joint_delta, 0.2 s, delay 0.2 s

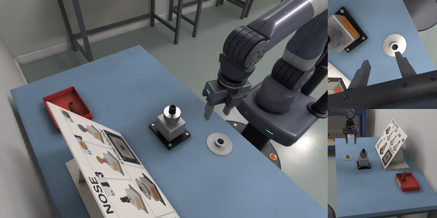R joints 4 18 88 0 73 106, 460 -25 155, 0 0 -100, -94 33 0, 54. Torso joints 443. Camera 837 156 612, -43 -48 -76, -78 62 6

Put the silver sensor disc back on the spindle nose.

R448514616503373408497
